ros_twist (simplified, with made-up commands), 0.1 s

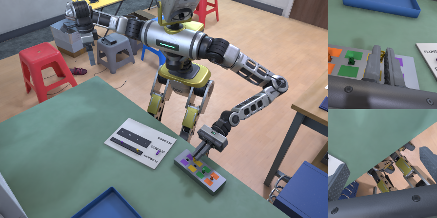R 325 -271 257, 0 0 -100, -68 -74 0, 110. L 470 323 72, 92 -27 -29, -30 -95 -6, 8. Base. Camera 1056 518 879, -64 -36 -68, -49 87 -1

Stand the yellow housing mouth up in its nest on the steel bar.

right_twist: {linear: {x: 0.000, y: 0.000, z: 0.000}, angular: {x: 0.00, y: 0.00, z: 0.00}}
right_gripper: {position: 0.110}
left_twist: {linear: {x: 0.016, y: 0.025, z: -0.026}, angular: {x: -0.18, y: 0.03, z: 0.00}}
left_gripper: {position: 0.007}
cmd_vel: {linear: {x: 0.000, y: 0.000}, angular: {z: 0.00}}
